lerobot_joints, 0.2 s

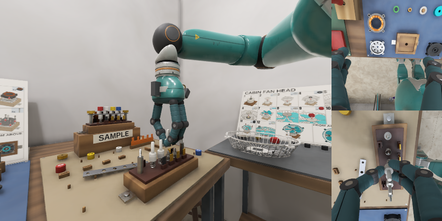R joints 86 97 -49 135 -78 88 61, 369 -285 83, 1 0 -100, -100 -1 -1, 5, tips 0 -11 145, 12 11 146, -12 10 146. L joints 142 90 -83 107 -60 106 -39, 423 285 272, 0 0 -100, 0 -100 0, 126, tips 0 75 145, 12 -74 147, -12 -74 147. Torso joints 389. Base. Head -46 1. Camera 159 -65 158, 70 -72 -2, -72 -70 0
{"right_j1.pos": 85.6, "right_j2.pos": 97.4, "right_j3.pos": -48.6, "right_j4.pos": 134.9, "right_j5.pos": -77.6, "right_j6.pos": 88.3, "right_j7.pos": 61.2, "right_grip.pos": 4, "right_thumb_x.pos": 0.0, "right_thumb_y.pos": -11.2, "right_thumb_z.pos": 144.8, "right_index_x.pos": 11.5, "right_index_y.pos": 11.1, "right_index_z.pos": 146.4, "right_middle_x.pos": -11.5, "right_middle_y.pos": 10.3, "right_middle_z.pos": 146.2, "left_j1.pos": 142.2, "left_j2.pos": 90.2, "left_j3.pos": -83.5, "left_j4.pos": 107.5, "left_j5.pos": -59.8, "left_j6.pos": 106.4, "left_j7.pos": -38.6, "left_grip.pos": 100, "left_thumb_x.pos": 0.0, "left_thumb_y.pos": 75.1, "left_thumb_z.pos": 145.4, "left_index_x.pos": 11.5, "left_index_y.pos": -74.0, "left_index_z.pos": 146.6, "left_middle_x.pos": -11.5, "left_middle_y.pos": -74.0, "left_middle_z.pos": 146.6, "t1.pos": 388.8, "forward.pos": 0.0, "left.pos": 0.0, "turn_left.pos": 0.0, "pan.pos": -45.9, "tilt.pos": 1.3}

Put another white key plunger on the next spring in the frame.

{"right_j1.pos": 85.5, "right_j2.pos": 97.4, "right_j3.pos": -48.7, "right_j4.pos": 135.1, "right_j5.pos": -77.4, "right_j6.pos": 88.1, "right_j7.pos": 61.4, "right_grip.pos": 0, "right_thumb_x.pos": 0.0, "right_thumb_y.pos": -5.2, "right_thumb_z.pos": 142.5, "right_index_x.pos": 11.5, "right_index_y.pos": 4.6, "right_index_z.pos": 143.8, "right_middle_x.pos": -11.5, "right_middle_y.pos": 6.0, "right_middle_z.pos": 144.8, "left_j1.pos": 142.2, "left_j2.pos": 90.2, "left_j3.pos": -83.5, "left_j4.pos": 107.5, "left_j5.pos": -59.8, "left_j6.pos": 106.4, "left_j7.pos": -38.6, "left_grip.pos": 100, "left_thumb_x.pos": 0.0, "left_thumb_y.pos": 75.1, "left_thumb_z.pos": 145.4, "left_index_x.pos": 11.5, "left_index_y.pos": -74.0, "left_index_z.pos": 146.6, "left_middle_x.pos": -11.5, "left_middle_y.pos": -74.0, "left_middle_z.pos": 146.6, "t1.pos": 388.7, "forward.pos": 0.1, "left.pos": -0.2, "turn_left.pos": 0.0, "pan.pos": -45.8, "tilt.pos": 1.4}
